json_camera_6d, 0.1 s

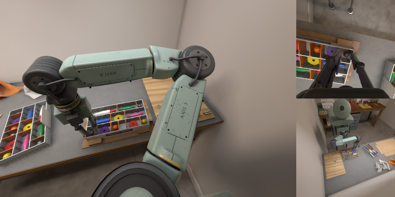R -229 118 434, 0 70 72, -90 31 -31, 31. Base. Head -14 46. Camera 1262, 0 -69 -72
{"arm": {"position": [-0.229, 0.118, 0.434], "rotation": [0.436, 0.648, -0.625, -0.900, 0.312, -0.305], "gripper": 0.031}, "base": [0.000, 0.000, 0.000], "head": [-0.245, 0.803]}

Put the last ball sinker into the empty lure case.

{"arm": {"position": [-0.204, 0.099, 0.438], "rotation": [0.435, 0.648, -0.624, -0.900, 0.311, -0.304], "gripper": 0.036}, "base": [0.000, 0.000, 0.000], "head": [-0.244, 0.803]}
